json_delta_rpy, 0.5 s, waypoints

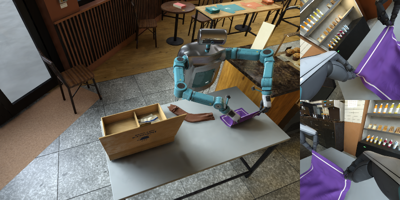R 653 -25 124, -14 56 -82, 97 24 0, 0, tips 14 40 125, 21 47 125, 5 48 125. L 656 201 124, 1 0 -100, -96 27 -1, 0, tips 15 -42 125, 22 -52 126, 4 -45 125. Base. Camera 1238 -887 1162, -67 22 -70, 33 94 -2

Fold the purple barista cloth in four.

{"right": {"position": {"x": -33.7, "y": -2.2, "z": -23.1}, "rotation": {"roll": -1.8, "pitch": -3.9, "yaw": -1.0}, "thumb": {"thumb_x": 3.2, "thumb_y": 22.2, "thumb_z": -9.3}, "index": {"index_x": -1.9, "index_y": -12.4, "index_z": -5.5}, "middle": {"middle_x": 0.1, "middle_y": -6.0, "middle_z": -3.2}}, "left": {"position": {"x": -42.7, "y": -1.5, "z": -23.4}, "rotation": {"roll": -1.7, "pitch": -6.3, "yaw": 2.3}, "thumb": {"thumb_x": 1.9, "thumb_y": -21.1, "thumb_z": -8.7}, "index": {"index_x": -2.6, "index_y": 16.7, "index_z": -7.1}, "middle": {"middle_x": 1.0, "middle_y": 4.8, "middle_z": -2.8}}, "base": {"forward": 0.0, "left": -0.1, "turn_left": 0.0}}
